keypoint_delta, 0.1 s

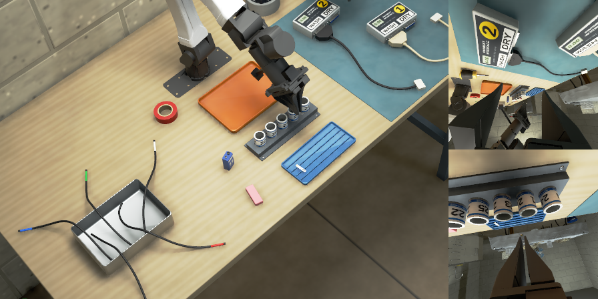R 33 1448 1135, 54 69 -48, 68 -2 74, 6. L 160 1409 1484, -17 80 -57, 85 -17 -50, 75. Camera 1538, -8 81 58, 100 10 0

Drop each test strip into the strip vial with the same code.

R487513528519480496512480490
